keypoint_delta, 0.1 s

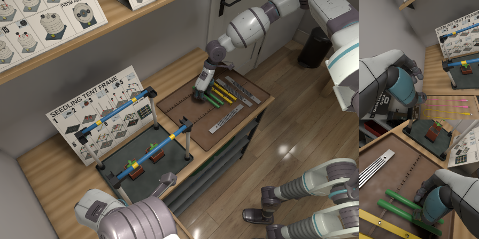R 131 958 826, 17 97 15, -72 22 -65, 20, tips 21 37 153, 33 78 155, 9 78 155. L -159 566 113, 0 100 0, 92 0 -39, 36, tips 21 -30 154, 34 -86 155, 9 -86 154. Base. Camera 1003, -1 82 57, 100 1 0

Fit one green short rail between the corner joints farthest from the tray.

R500515500497501497503499503t500500501m500500500 L500500500496500502504500498t500501500i500499500m499500500 B500500500
